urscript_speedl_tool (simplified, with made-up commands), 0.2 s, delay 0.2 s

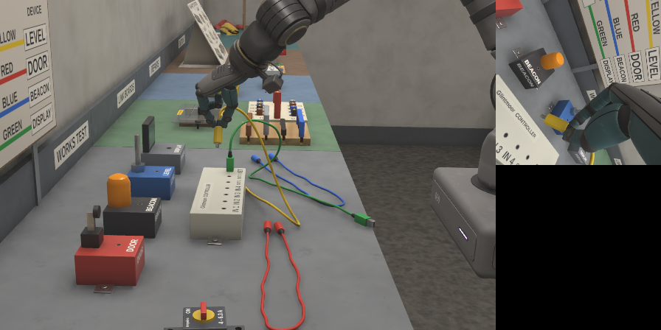R -46 252 1061, 4 91 42, -100 0 10, 0, tips 13 31 104, 13 46 105, 6 38 53. Base. Camera 1290, 0 29 96, 100 -1 0

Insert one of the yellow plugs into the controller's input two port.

speedl(in_tool([0.109, -0.010, 0.084, -0.10, -0.93, -0.08]), a=5)
rq_move(255)
set_thumb([0.000, 0.000, 0.000])
set_index([0.000, 0.000, 0.000])
set_middle([0.000, 0.000, 0.000])
set_base([0.000, 0.000, 0.00])
